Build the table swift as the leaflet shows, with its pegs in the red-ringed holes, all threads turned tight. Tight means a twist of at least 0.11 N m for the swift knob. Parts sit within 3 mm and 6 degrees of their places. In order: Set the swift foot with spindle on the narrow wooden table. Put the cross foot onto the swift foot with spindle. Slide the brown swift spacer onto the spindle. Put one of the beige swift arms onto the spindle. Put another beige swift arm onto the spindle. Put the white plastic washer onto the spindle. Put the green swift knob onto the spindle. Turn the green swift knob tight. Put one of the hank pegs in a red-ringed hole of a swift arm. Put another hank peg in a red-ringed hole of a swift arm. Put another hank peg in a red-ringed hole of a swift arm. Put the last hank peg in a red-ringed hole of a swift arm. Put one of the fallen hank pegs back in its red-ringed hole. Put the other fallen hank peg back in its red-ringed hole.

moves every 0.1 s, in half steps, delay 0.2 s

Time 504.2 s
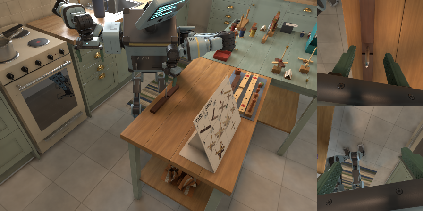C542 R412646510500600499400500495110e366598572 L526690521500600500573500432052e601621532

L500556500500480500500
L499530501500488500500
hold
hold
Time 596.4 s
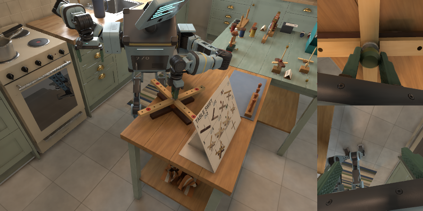C542 R412646510500600499400500495110e366598572 L531690491500600500514500401033e600648525

L501502501499602499500
L501502501500602500500
L501502501501602499500
L501502501501604499500
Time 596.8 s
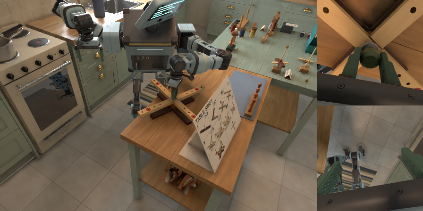C542 R412646510500600499400500495110e366598572 L531690491500600499442499419033e600648525

L501502501501604499500
L501502501500602497500
L501502501500602497500
L501502501500602497500
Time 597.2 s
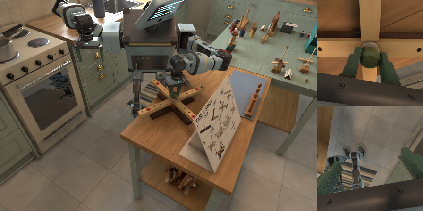C542 R412646510500600499400500495110e366598572 L530690491499600499401499483033e600649525

L501502501500602497500e499498499
L501502501500602497500
L501502501500600497500
L500502500500568497500
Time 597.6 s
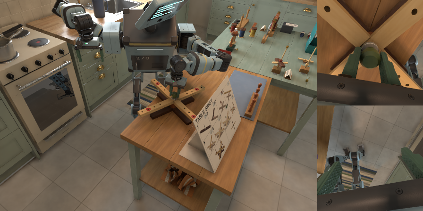C542 R412646510500600499400500495110e366598572 L530690491499600500417500556033e600650524

L500502500500526497500
hold
hold
L503502500500500500511
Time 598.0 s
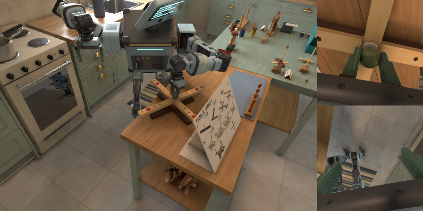C542 R412646510500600499400500495110e366598572 L530690491500600500446500584033e599650524

hold
L500500500
hold
L500498500500482500500
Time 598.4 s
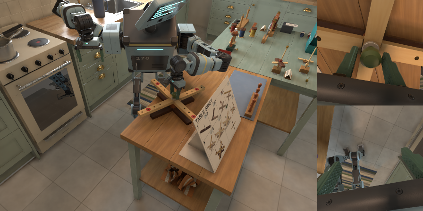C542 R412646510500600499400500495110e366598572 L531690491500600500446500584044e599650524

L500500500500440500500
L500500500500406500500e501492501
L500500500500394500500
L500500500499390501500
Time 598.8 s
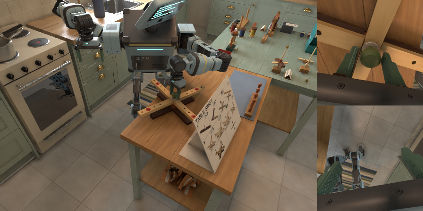C542 R412646510500600499400500495110e366598572 L531690491500600500424500565044e599650524

L500502500499390501500
L500500500500390500500e500492500
L500500500501390501500
L500498500500390503500
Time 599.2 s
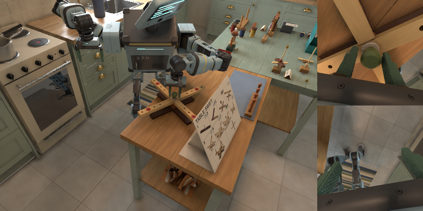C542 R412646510500600499400500495110e366598572 L531690491500600499401500488044e599649524

L500500500499390501500
L500500500500390500500
L500500500500390500500e500492500
L500500500500390500500
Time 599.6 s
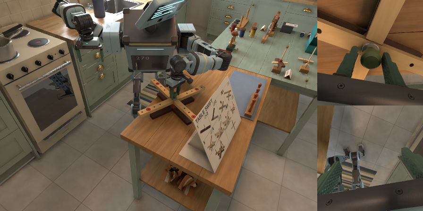C542 R412646510500600499400500495110e366598572 L531690491500600499442500419044e599649524

L500500500500390500500
L500500500500390503500
L500500500499390501500e501490501
L500500500500390500500
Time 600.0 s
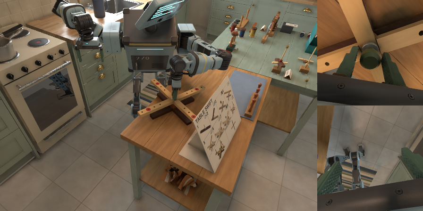C542 R412646510500600499400500495110e366598572 L531690491500600500521500402044e600648525

L500500500500390500500
L500500500500390500500
L500500500499390501500
L500500500499390501500e501490501
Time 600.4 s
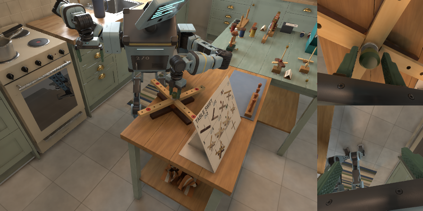C542 R412646510500600499400500495110e366598572 L531690491501600500586500449044e599647525

L500500500501392501500
L500498500501390501500
L500500500499390501500
L500500500500408500500
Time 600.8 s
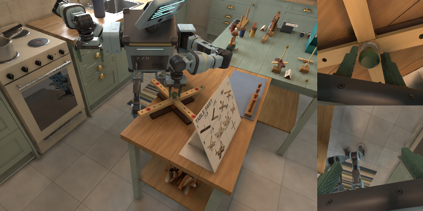C542 R412646510500600499400500495110e366598572 L531690491500600500596500529044e600645525

L500500500500450500500
L500500500500484500500
hold
L500500500500500500485
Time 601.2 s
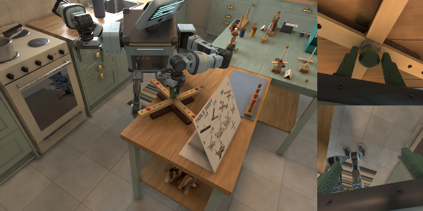C542 R412646510500600499400500495110e366598572 L531690491500600500568500574044e600645525

hold
hold
hold
L500500500500518500500e501492501
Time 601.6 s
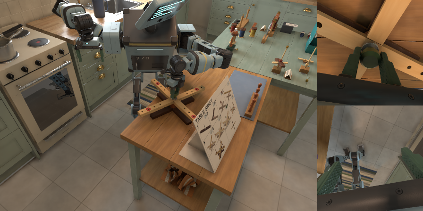C542 R412646510500600499400500495110e366598572 L531690491500600500567500574033e600645525

L500500500500558500500
L500502500500592500500
L500502500500604500500
L501502501500604500500
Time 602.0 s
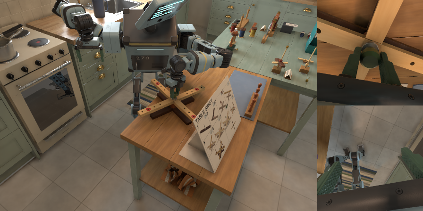C542 R412646510500600499400500495110e366598572 L531690491500600500580500560033e600644525

L501502501500604500500
L501502501501606499500
L501502501501606499500e500500500
L501502501501606499500
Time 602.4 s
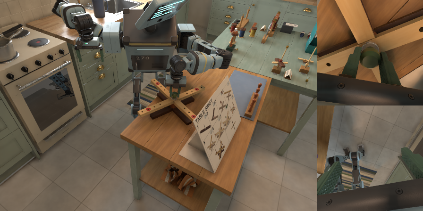C542 R412646510500600499400500495110e366598572 L531690491500600499597500476033e600647525

L501502501501606499500
L501502501501606499500
L501502501499604499500
L501502501499604499500
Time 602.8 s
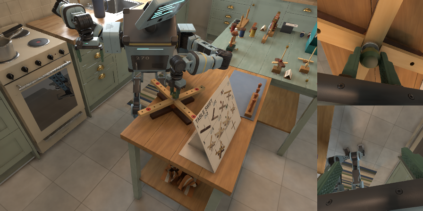C542 R412646510500600499400500495110e366598572 L530690491500600500550500414033e600647525

L501502499501606499500
L501502499501606499500e500496500
L503502500500606497500
L503502500500606497500
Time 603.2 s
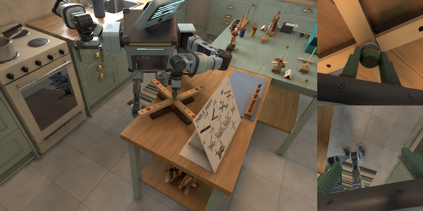C542 R412646510500600499400500495110e366598572 L530690491500600500473500404033e600648525

L503502500501604499500
L503504500501600499500
L503504500501588499500
L503504500500578497500
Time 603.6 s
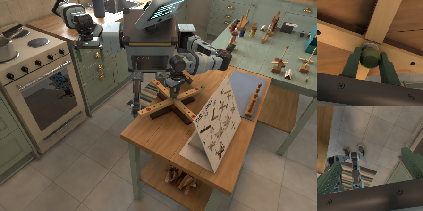C542 R412646510500600499400500495110e366598572 L530690491500600500413499451033e600649525

L503504500500574497500
L503504500501574499500
L503504500501574499500
L503504500500574497500e500496500
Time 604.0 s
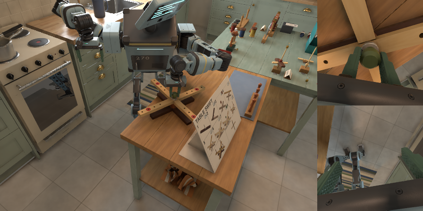C542 R412646510500600499400500495110e366598572 L530690491499600499400499508033e600650524

L501504499500574497500
L500500500500500500500
L500500500500468500505
hold
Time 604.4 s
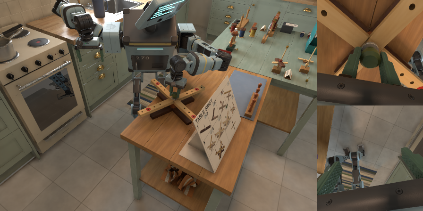C542 R412646510500600499400500495110e366598572 L531690491500600500416500554033e599650524

hold
hold
L500500500500502500500
L500502500500510500500
L500502500500518500500
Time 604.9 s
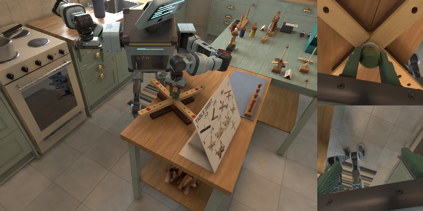C542 R412646510500600499400500495110e366598572 L530690491500600500409500542033e599650524

L500504500500524500500
L500506500500524500500
hold
L501506501500506500500
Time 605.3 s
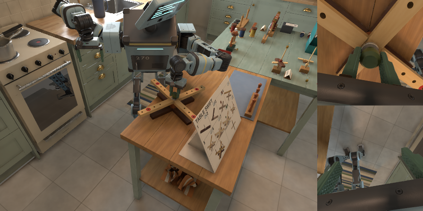C542 R412646510500600499400500495110e366598572 L530690491500600500417500555033e599650524

hold
hold
L500500500500500500500
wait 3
L500500500500500500516
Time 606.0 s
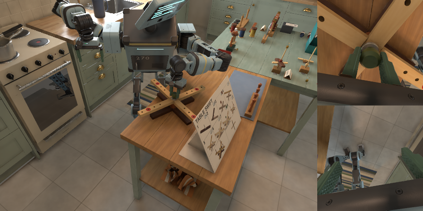C542 R412646510500600499400500495110e366598572 L530690491500600499418500557033e599650524

hold
hold
hold
L501490501
L503468503
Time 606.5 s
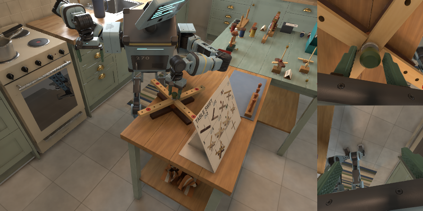C542 R412646510500600499400500495110e366598572 L530690491500600499418500557049e599650524

L516454515501496501500
L545462546501488501500
L569476570500484500500
L577482579500482500500
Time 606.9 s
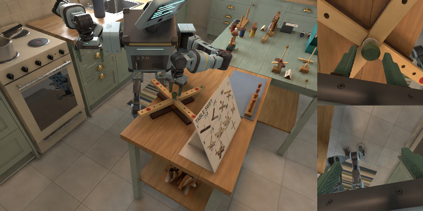C542 R412646510500600499400500495110e366598572 L533684494499600500416499555049e604647528

L579484574501478499500
L586484565501474499500e573492583
L595482554501472499500e572490594
L603480539503470500500e565496598
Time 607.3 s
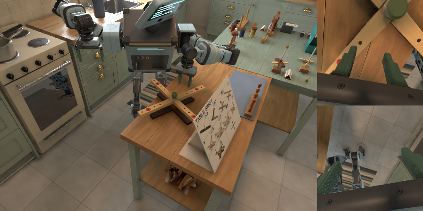C542 R412646510500600499400500495110e366598572 L548680508499600499410500544049e616646539

L607480522503468500500e552502593
L607480505501466499500e540498583
L608480494501466499500
L608482488501464499500
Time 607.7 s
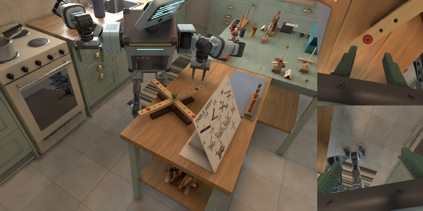C542 R412646510500600499400500495110e366598572 L572675517499600500402499519049e632645564

L607484484500466497500
L607486478499468499500
L606490471500470500500
L605496464501472499500
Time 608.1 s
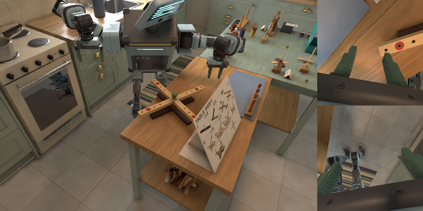C542 R412646510500600499400500495110e366598572 L596671514500600500400500493049e636646575

L601504457500476497500
L595510446500480497500
L591516439500484497493e492496464
L584524432499490499500e488494457
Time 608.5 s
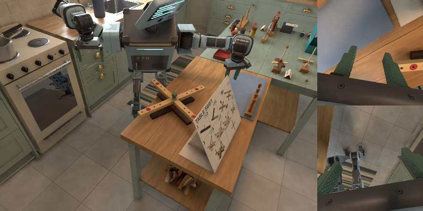C542 R412646510500600499400500495110e366598572 L618671506499600501404499474049e635647574

L578528426499494499500
L572534421
L563534424499500496500
L548528437
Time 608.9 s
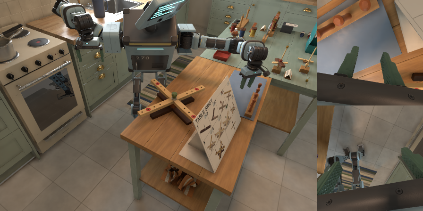C542 R412646510500600499400500495110e366598572 L637676491498600501406499466042e631646562

L532518458
L514508477
hold
hold
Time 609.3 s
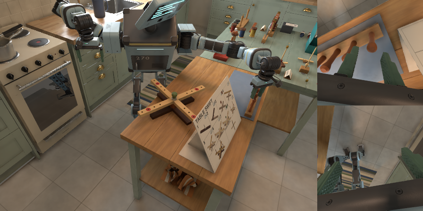C542 R412646510500600499400500495110e366598572 L646681480499600501406500466042e626646552

hold
L500500500500500500500
L500502500
L496510501
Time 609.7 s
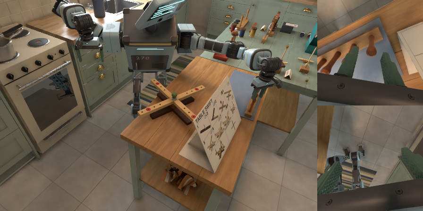C542 R412646510500600499400500495110e366598572 L646681480500600500406500466042e626646552

L491522502
L493530504
L497536503
L500536500
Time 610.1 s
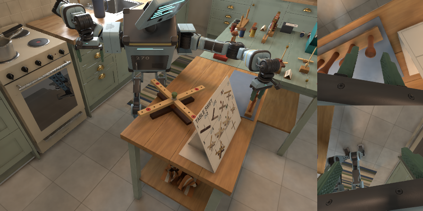C542 R412646510500600499400500495110e366598572 L645685480500600500406500466042e627647553

L500532500
L500520500
L500508500
hold
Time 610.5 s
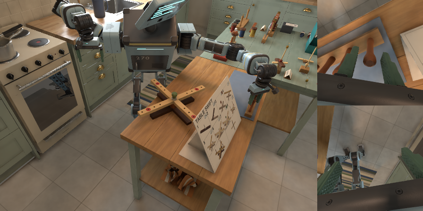C542 R412646510500600499400500495110e366598572 L645692480500600500406500466042e628650554

L500500500500500500477
hold
hold
hold
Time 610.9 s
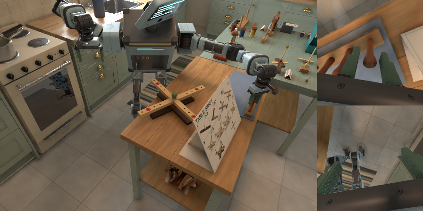C542 R412646510500600499400500495110e366598572 L645692480500600500406500466022e628650554

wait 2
L500480500
L499460501500498500500
L488452511500494500500
L473452524500486500500
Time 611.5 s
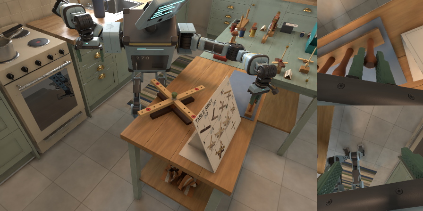C542 R412646510500600499400500495110e366598572 L645689480500600500406500466020e627649554

L457446545500476500500
L445442558500468500500
L438440565500464500500
L433440566500464500500
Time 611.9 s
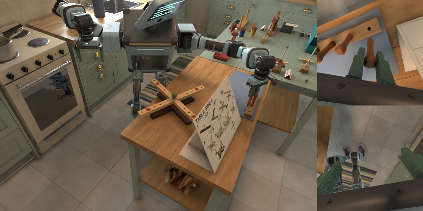C542 R412646510500600499400500495110e366598572 L638678487500600500411500454020e631646562

Re500500500 L429440562499464501500e512478540
L422444554500464503500e507466534
L413450547500464503500e502462523
L405458535501464501500e497464506
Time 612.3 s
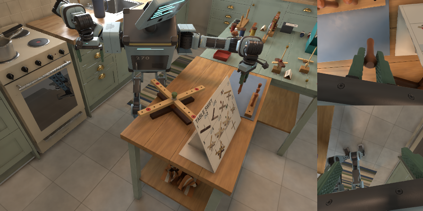C542 R412646510500600499400500495110e366598572 L625666500501600500425501434020e634644569

L398466522501466501500e491466487
L392474509500468503500
L390484495500472503500
L389490485501474501500
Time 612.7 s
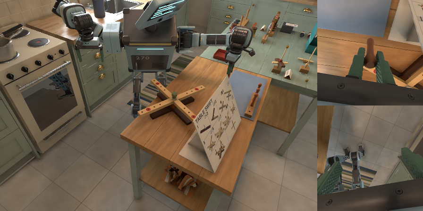C542 R412646510500600499400500495110e366598572 L602656508501600500447500415020e633635569

L389496479501476501500
L391498475500478503500e459466437
L392500474499478501500
L394500472499476501500
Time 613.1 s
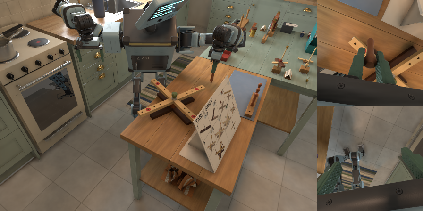C542 R412646510500600499400500495110e366598572 L579654505501600500464500407020e625629556

L394504470501476501500
L395506468501474501500
L395510465499472501500e432476440
L398514463499472501500e428478444
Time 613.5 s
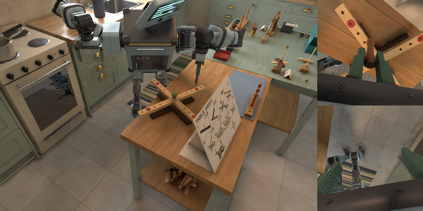C542 R412646510500600499400500495110e366598572 L555655499501600501482501402020e612623541

L400516459499470501500e420482445
L402520454499468501500e417488448
L403522453500468500500
L405524452500466500500
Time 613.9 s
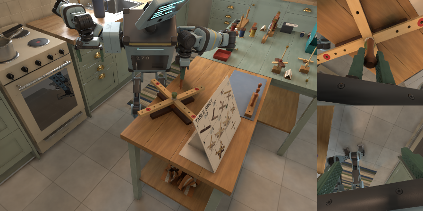C542 R412646510500600499400500495110e366597572 L533658490500600501504500400020e595619528

L408528449497464500500
L410532446497464500500
L413532444499464501500
L418532445499466501500
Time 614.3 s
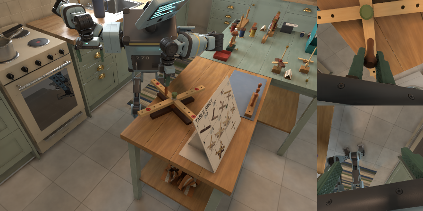C542 R412646510500600499400500495110e366597572 L514663481501600501527500404020e579619521

L431526454497472500500
L449518465497478500500
L475510482
L495504494
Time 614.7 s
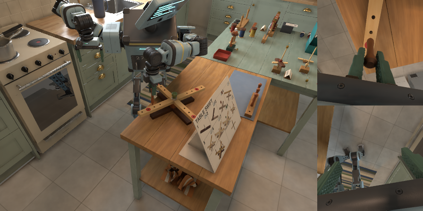C542 R412646510500600499400500495110e366597572 L496669470501600500550500413020e558623516

L501500499500500500500
hold
hold
L496508498
